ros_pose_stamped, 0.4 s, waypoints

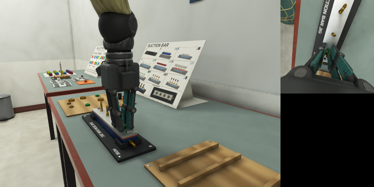R 643 -290 839, 0 1 -100, 100 -9 0, 14. Camera 422 -679 1019, 57 79 -24, 81 -59 -2
pose: {position: {x: 0.6431, y: -0.2896, z: 0.8390}, orientation: {x: -0.738, y: -0.675, z: -0.002, w: 0.002}}
gripper: {position: 0.0145}

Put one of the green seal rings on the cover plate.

pose: {position: {x: 0.6429, y: -0.2902, z: 0.8384}, orientation: {x: -0.738, y: -0.675, z: -0.003, w: 0.002}}
gripper: {position: 0.0317}
